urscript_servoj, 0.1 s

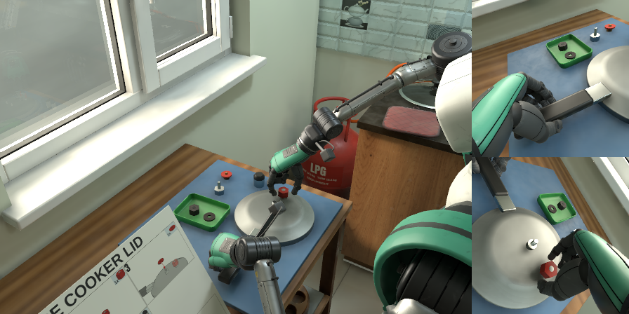R joints 122 44 -129 109 83 -30 26, 519 -98 70, -1 -2 -100, 74 68 -2, 23, tips 15 21 125, 15 74 125, 6 43 74, -10 40 66, -21 39 59. L joints 13 40 -17 128 30 -70 53, 477 145 45, 9 -40 -91, -99 -13 -4, 26, tips 15 -25 124, 20 -66 126, 4 -66 125, -13 -65 121, -28 -64 109. Torso joints 233. Base. Camera -2 690 819, 54 -62 -56, -76 -64 -3
servoj([2.1217, 0.7740, -2.2499, 1.8982, 1.4472, -0.5309, 0.4514]) # right
rq_move(195) # right
set_thumb([0.015, 0.021, 0.125]) # right
set_index([0.015, 0.074, 0.125]) # right
set_middle([0.006, 0.043, 0.074]) # right
set_ring([-0.010, 0.040, 0.066]) # right
set_little([-0.021, 0.039, 0.059]) # right
servoj([0.2307, 0.6905, -0.2985, 2.2339, 0.5232, -1.2215, 0.9243]) # left
rq_move(186) # left
set_thumb([0.015, -0.025, 0.124]) # left
set_index([0.020, -0.066, 0.126]) # left
set_middle([0.004, -0.066, 0.125]) # left
set_ring([-0.013, -0.065, 0.121]) # left
set_little([-0.028, -0.064, 0.109]) # left
set_torso([0.233])
set_base([0.000, 0.000, 0.0000])

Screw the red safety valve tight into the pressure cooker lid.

servoj([1.9573, 0.8355, -2.0520, 1.7951, 1.7797, -0.6181, -0.1770]) # right
set_thumb([0.014, 0.021, 0.125]) # right
set_index([0.015, 0.073, 0.125]) # right
set_ring([-0.010, 0.040, 0.065]) # right
servoj([0.2371, 0.6905, -0.2975, 2.2350, 0.5278, -1.2270, 0.9226]) # left
rq_move(226) # left
set_thumb([0.014, -0.056, 0.113]) # left
set_index([0.020, -0.049, 0.120]) # left
set_middle([0.005, -0.057, 0.122]) # left
set_ring([-0.012, -0.063, 0.120]) # left
set_little([-0.027, -0.062, 0.109]) # left
set_torso([0.230])
